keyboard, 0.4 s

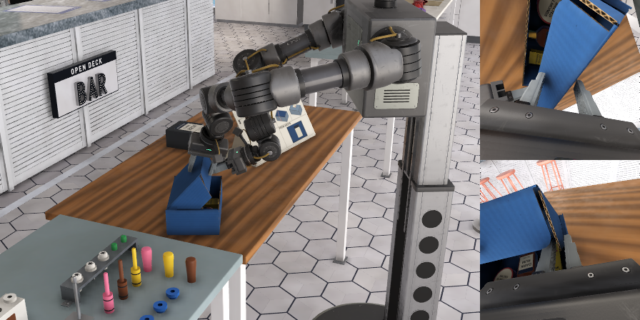R -105 815 1866, -93 38 0, 2 5 100, 16. L -125 758 1748, -28 89 35, -96 -25 -12, 52. Base. Camera 924, 0 39 92, 100 1 0

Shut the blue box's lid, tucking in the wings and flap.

R> d19 r7 s1 L> x2
